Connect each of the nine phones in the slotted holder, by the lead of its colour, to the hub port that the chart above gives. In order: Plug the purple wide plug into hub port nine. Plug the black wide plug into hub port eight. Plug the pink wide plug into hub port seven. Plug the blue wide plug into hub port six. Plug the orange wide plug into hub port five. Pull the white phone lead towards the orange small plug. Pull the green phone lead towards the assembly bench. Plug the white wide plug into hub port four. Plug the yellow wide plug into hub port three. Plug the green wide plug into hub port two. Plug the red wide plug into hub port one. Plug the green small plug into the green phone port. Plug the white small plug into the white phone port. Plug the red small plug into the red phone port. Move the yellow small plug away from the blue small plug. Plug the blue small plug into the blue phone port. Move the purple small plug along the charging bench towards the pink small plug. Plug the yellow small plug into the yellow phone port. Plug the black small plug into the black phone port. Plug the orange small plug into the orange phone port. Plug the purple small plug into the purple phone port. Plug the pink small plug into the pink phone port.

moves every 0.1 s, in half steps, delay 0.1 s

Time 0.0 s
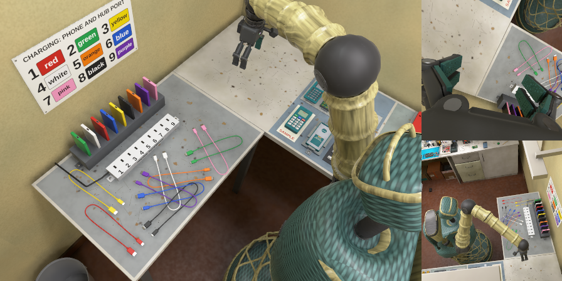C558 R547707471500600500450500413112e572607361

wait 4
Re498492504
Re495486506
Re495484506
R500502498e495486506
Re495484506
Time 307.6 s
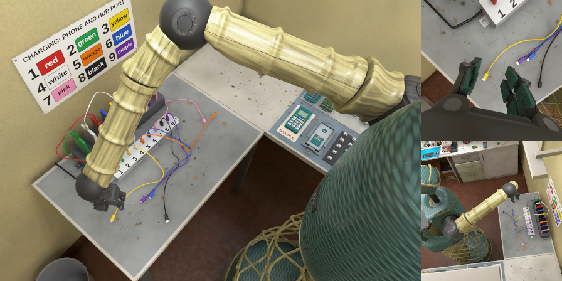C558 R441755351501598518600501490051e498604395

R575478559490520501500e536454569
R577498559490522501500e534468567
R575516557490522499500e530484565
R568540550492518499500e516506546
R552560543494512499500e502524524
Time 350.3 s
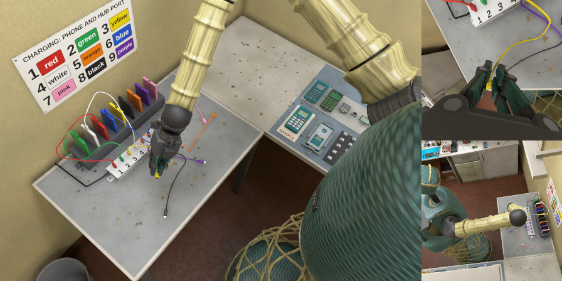C558 R474739375468590470587540529012e541593455

R516474544498454540500
R512476545500456540500
R510478549502458542500e611560582
R504480551504460547500e617572581
R498480550506462547500e605572563
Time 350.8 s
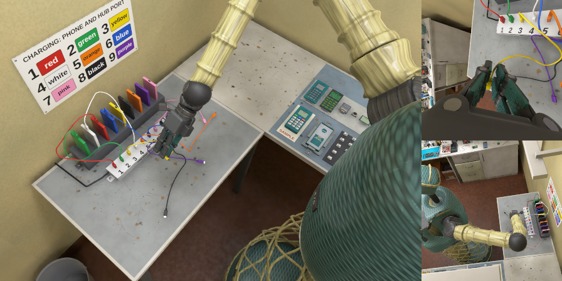C558 R478732387452575454546566559012e570607477

R492482549508464547500
R486482549508466551500
R484484547510468551500e568558530
R480484548512470551500e550550521
R472486548511474553500e539552515
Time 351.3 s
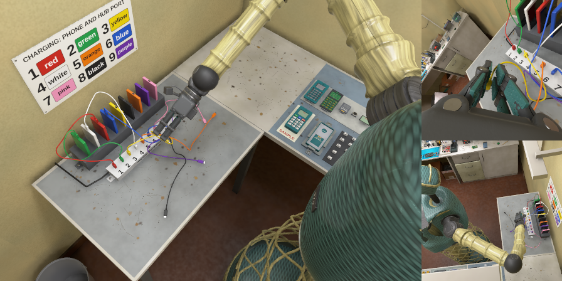C558 R475727401440554441492569572012e589622486

R468490545513476553500e531554513
R462490545513480553500e525562510
R456490546515482556500
R450494548517484556500
R442494547517486554500
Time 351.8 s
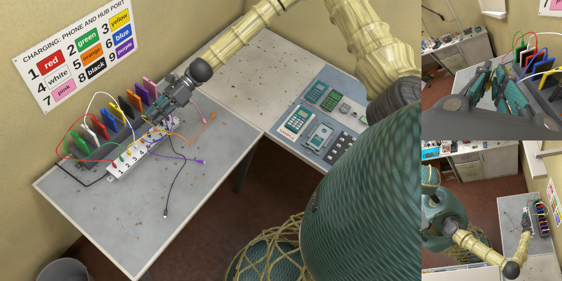C558 R465724414432530433447543573012e594637488

R430498548518488552500
R419502549518492548500
R413508551517496538500
R409514548515498529500e434540476
R416520539511500517500e434534474
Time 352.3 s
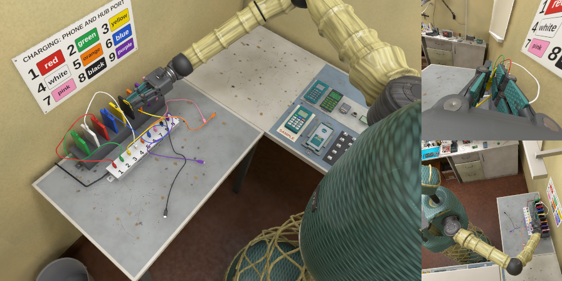C558 R444725429430511430430504571012e579649484

R431528528e440530475
R457526514502502500500
R480522504
R494512499
hold
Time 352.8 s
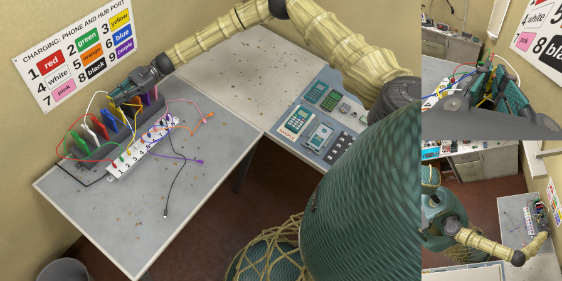C558 R432732435429510430430497571012e569654480

hold
hold
hold
hold
R502498500
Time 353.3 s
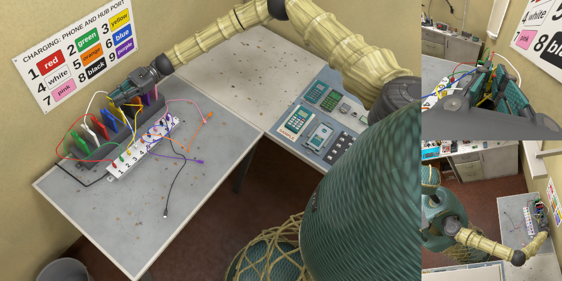C558 R432732434429511430430497571012e569654480

hold
hold
hold
hold
hold
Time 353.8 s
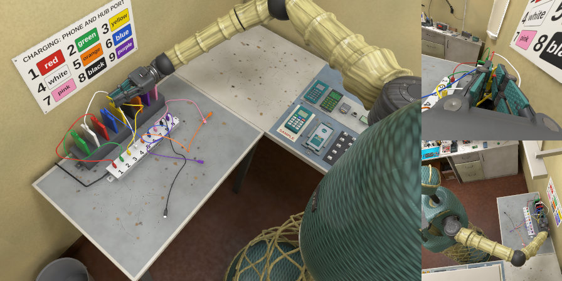C558 R432732435429511430430498571012e570654480

hold
hold
hold
hold
R498500496
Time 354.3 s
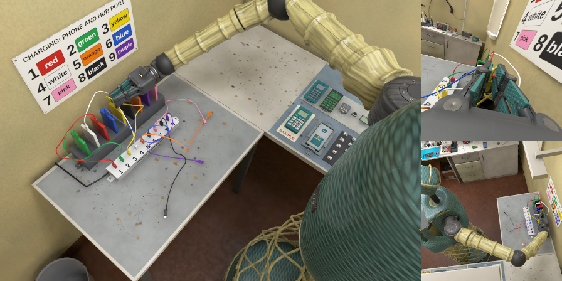C558 R432732435429511430430498571012e570654480

hold
hold
hold
hold
hold
